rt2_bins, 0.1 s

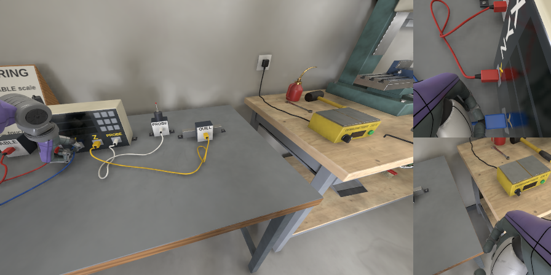R 437 -282 254, -25 56 -79, 88 -21 -43, 15, tips 17 26 107, 17 68 108, 6 44 75, -10 40 66. L 519 555 26, 62 -16 -77, 53 -64 56, 0, tips 16 -38 105, 19 -54 107, 7 -44 63, -10 -42 56. Base. Camera 203 15 382, 80 15 -57, 19 -98 0

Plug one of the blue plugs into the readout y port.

0 128 128 128 128 128 128 214 128 128 128 128 128 128 128 128 128 128 128 128 125 127 128 128 128 128 255 128 128 128 128 128 128 128 128 128 128 128 128 128 128 128
